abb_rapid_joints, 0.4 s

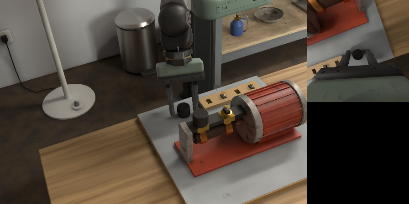R joints 44 45 8 89 9 24 -31, 582 -385 35, 39 -11 -91, -27 -96 0, 48. Torso joints 520. Camera 1266 -674 706, -72 22 -65, 36 93 -8
MoveAbsJ [44.1,45.3,8.3,89.1,8.7,24.1,-31.1], vmax, fine, tool0;
g_MoveTo 48.2;
Set_torso [519.7];

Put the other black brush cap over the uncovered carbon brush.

MoveAbsJ [44.1,45.3,8.4,89.0,8.7,24.2,-31.1], vmax, fine, tool0;
g_MoveTo 25.2;
